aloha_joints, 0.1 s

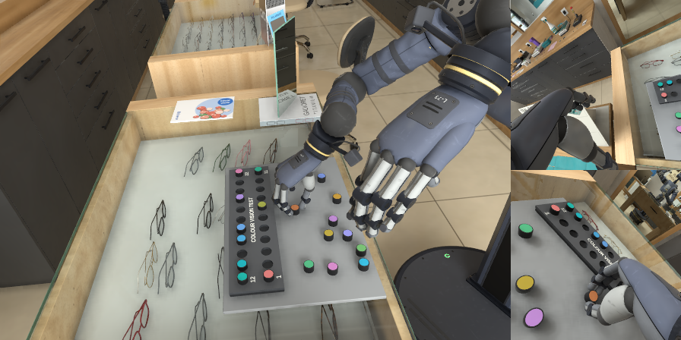R joints 36 38 -44 111 22 -86 56, 554 -203 826, 1 0 -100, 99 -17 1, 17, tips 15 30 125, 24 63 126, 6 62 126, -10 40 66, -21 39 59. L joints 93 30 -65 94 62 -97 56, 600 112 1116, 0 0 -100, -100 0 0, 96, tips 15 12 123, 21 -106 124, 4 -106 125, -13 -107 122, -28 -104 102. Torso joints 648. Base. Camera 886 356 1435, -32 -73 -61, -88 46 -9
[1.629, 0.519, -1.142, 1.639, 1.074, -1.701, 0.977, 1.00, 0.015, 0.012, 0.123, 0.021, -0.106, 0.124, 0.004, -0.106, 0.125, -0.013, -0.107, 0.122, -0.028, -0.104, 0.102, 0.633, 0.668, -0.774, 1.929, 0.379, -1.502, 0.971, 0.18, 0.015, 0.030, 0.125, 0.024, 0.063, 0.126, 0.006, 0.062, 0.126, -0.010, 0.040, 0.066, -0.021, 0.039, 0.059, 0.648, 0.000, 0.000, 0.000]

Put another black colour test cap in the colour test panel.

[1.629, 0.519, -1.142, 1.638, 1.074, -1.701, 0.977, 1.00, 0.015, 0.012, 0.123, 0.021, -0.106, 0.124, 0.004, -0.106, 0.125, -0.013, -0.107, 0.122, -0.028, -0.104, 0.102, 0.640, 0.668, -0.770, 1.933, 0.385, -1.512, 0.969, 0.00, 0.015, 0.033, 0.125, 0.024, 0.059, 0.125, 0.006, 0.057, 0.126, -0.010, 0.041, 0.065, -0.021, 0.039, 0.059, 0.648, 0.000, 0.000, 0.000]
